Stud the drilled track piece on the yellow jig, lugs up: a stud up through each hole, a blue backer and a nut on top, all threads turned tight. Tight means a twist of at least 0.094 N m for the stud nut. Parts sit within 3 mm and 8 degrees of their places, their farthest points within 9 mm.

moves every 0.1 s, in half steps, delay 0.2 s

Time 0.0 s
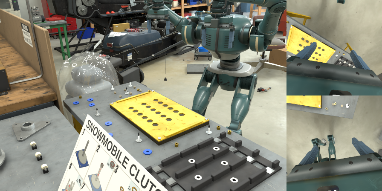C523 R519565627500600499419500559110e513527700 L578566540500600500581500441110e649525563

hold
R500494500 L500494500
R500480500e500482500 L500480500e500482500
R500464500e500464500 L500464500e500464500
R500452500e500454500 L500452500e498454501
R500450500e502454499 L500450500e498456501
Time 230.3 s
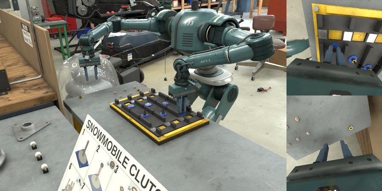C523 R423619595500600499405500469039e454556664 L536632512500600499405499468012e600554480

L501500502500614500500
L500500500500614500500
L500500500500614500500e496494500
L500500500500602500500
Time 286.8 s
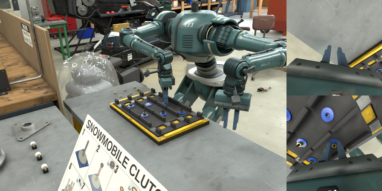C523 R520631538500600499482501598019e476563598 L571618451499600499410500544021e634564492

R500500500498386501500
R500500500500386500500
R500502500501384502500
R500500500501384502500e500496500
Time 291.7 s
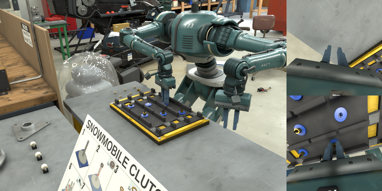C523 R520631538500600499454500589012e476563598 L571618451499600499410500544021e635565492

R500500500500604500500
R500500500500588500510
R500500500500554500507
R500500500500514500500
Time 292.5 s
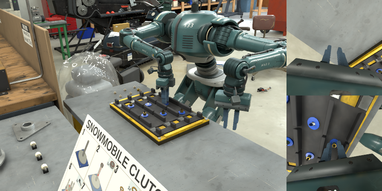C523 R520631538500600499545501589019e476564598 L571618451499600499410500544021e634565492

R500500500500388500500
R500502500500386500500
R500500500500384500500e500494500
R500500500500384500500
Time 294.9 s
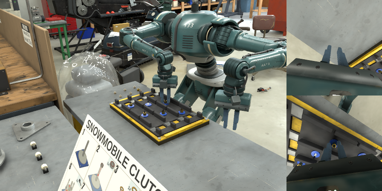C523 R520631538500600500598500479018e476563598 L571618451499600499410500544021e635565492

hold
hold
R500500500500538500500e500490500
R500500500500574500500
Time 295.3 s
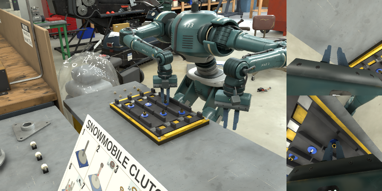C523 R520631538500600500600500496012e476563598 L571618451499600499410500544021e634565492

R500500500500598500500
R500500500500608500500
R500500500500614500500
R500500500500614500500e500496500
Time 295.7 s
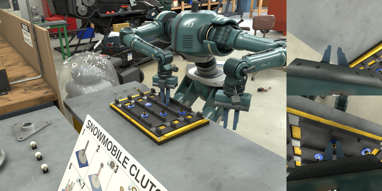C523 R520631538500600500583500445012e476563598 L571618451499600499410500544021e634564492

R500500500500614500500
R500500500500616500500
R500500500500616500500e500498500
R500500500500616500500
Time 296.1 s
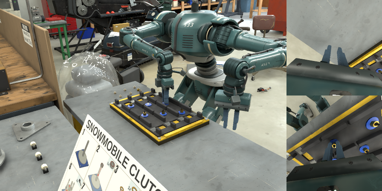C523 R520631538500600499516499401012e476563598 L571618451499600499410500544021e634564492

R500500500500614500500
R500500500501614497500
R500500500501616497500e500500500
R500500500500616500500
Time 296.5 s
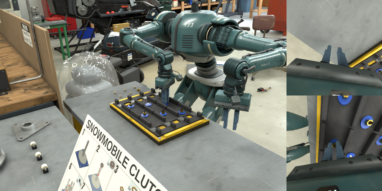C523 R520631538500600499437499422012e476563598 L571618451499600499410500544021e634564492

R500500500500614500500
R501500502500614500500e500502500
R501500502499614498500
R501500502500614500500e500498500
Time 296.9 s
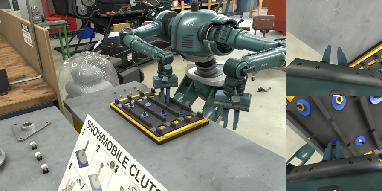C523 R520631538500600499400500494012e476563598 L571618451499600499410500544021e634564492

R501500502501614497500
R501500502501616497500e500500500
R501500502502616499500 Le497502499
R501500502502614499500
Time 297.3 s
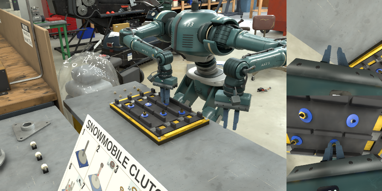C523 R520631538500600499429501570012e476564598 L571618451499600499410500544021e634564492

R500500500500614500500e500500500
R500500500500614500500
R502500499500606500500
R500500500500588500510e500500500
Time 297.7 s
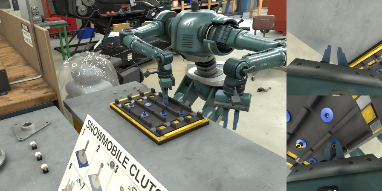C523 R520631538500600499504501600012e476564598 L571618451499600499410500544021e634564492

R500500500499552498507
R500500500499512498500
R500500500500466500500
R500500500500430500500
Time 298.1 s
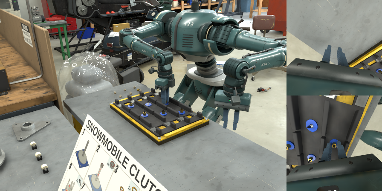C523 R520632538500600499552500585019e476564598 L571618451499600499410500544021e634564492

R502500499500404500500e503494496
R500500500500392500500
R500500500498388501500
R500500500498386501500
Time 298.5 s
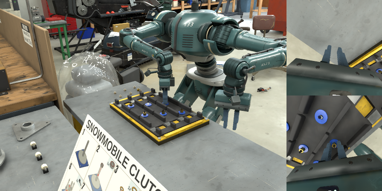C523 R520632538500600500502500600019e476564598 L571618451499600499410500544021e634564492

R500500500500384500500e500496500
R500500500501384502500
R500500500501386502500
R500500500500386500500
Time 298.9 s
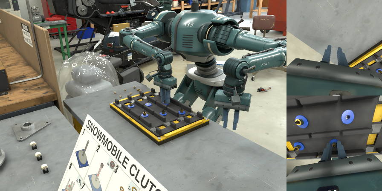C523 R520632538501600499427501569019e476564598 L571618451499600499410500544021e634564492

R500500500500386500500e500498500
R500500500500386500500
R500500500500384500500
R500500500500384500500e500498500
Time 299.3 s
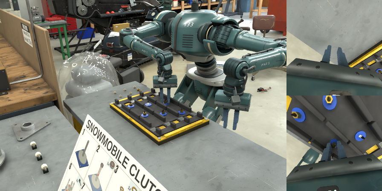C523 R520632538500600499400500493019e476564598 L571618451499600499410500544021e634564492

R500500500498386501500
R500500500498386501500
R500500500500384500500e500498500
R500500500501386502500
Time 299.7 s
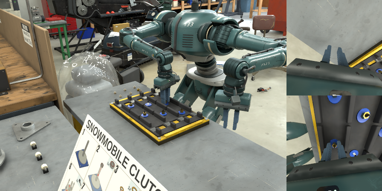C523 R520632538500600499438500421019e476563598 L571618451499600499410500544021e634564492

R500500500499386503500
R500500500500386500500e500498500
R500500500500386500500
R500500500500384500500
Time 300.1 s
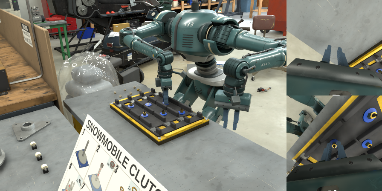C523 R520632538500600499517499401019e476563598 L571618451499600499410500544021e634564492

R500500500500384500500e500498500
R498500501500386500500
R500500500498396501500
R500500500500412500500
